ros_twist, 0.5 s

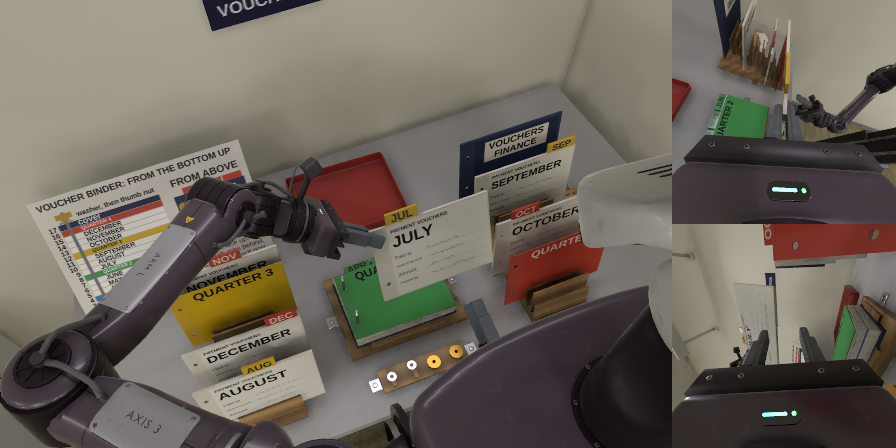R 354 -102 144, 94 1 35, 35 -7 -94, 44. L 461 42 300, -22 -82 -53, -92 -1 40, 5. Base. Camera 6 198 1034, 56 -12 -82, -33 -94 -9

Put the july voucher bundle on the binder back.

right_twist: {linear: {x: -0.010, y: -0.032, z: 0.128}, angular: {x: 0.12, y: -0.44, z: 0.05}}
right_gripper: {position: 0.025}
left_twist: {linear: {x: 0.038, y: 0.031, z: 0.017}, angular: {x: 0.00, y: 0.96, z: -0.01}}
left_gripper: {position: 0.000}
cmd_vel: {linear: {x: 0.000, y: 0.000}, angular: {z: 0.000}}
